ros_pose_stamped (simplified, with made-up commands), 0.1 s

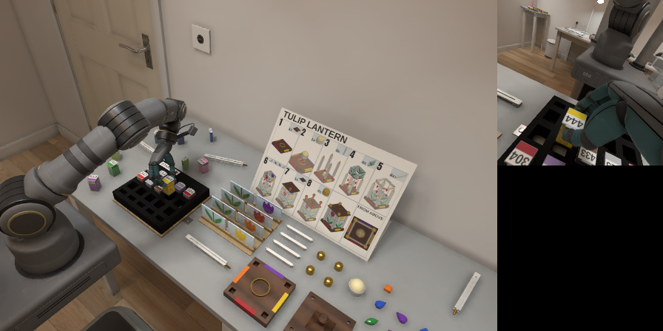R 405 -21 908, -12 -44 -89, -99 5 11, 22, tips 13 21 104, 18 55 105, 4 56 105. Base. Camera -56 -651 1627, 61 45 -65, 62 -78 5
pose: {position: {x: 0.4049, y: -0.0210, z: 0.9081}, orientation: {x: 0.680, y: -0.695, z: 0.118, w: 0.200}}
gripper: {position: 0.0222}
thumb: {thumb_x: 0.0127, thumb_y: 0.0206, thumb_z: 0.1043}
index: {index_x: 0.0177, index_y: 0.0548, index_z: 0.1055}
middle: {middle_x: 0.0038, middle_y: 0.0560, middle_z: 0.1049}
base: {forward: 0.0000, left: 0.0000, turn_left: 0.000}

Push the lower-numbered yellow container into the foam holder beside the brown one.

pose: {position: {x: 0.4050, y: -0.0212, z: 0.9075}, orientation: {x: 0.679, y: -0.696, z: 0.119, w: 0.200}}
gripper: {position: 0.0077}
thumb: {thumb_x: 0.0166, thumb_y: 0.0436, thumb_z: 0.0963}
index: {index_x: 0.0169, index_y: 0.0381, index_z: 0.0997}
middle: {middle_x: 0.0039, middle_y: 0.0485, middle_z: 0.1020}
